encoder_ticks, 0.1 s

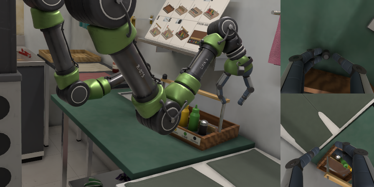R joints -9 31 110 -30 -108 -151, 603 -191 246, 0 0 -100, -79 61 0, 39, tips 0 -29 146, 12 28 147, -12 28 146. L joints 9 14 95 -10 -69 -165, 603 325 21, 0 0 -100, 91 41 0, 27, tips 0 22 145, 12 -22 146, -12 -21 146. Torso joints 608. Base. Camera -209 -854 532, 53 80 -28, 84 -53 10
1946,2399,3304,1710,815,328,39,0,-29,146,12,28,147,-12,28,146,2154,2202,3125,1932,1261,169,27,0,22,145,12,-22,146,-12,-21,146,608,0,0,2048

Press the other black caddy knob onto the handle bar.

1946,2399,3304,1710,815,328,39,0,-28,146,12,28,147,-12,27,146,2154,2201,3123,1932,1264,169,24,0,20,145,12,-20,146,-12,-19,146,608,0,0,2048
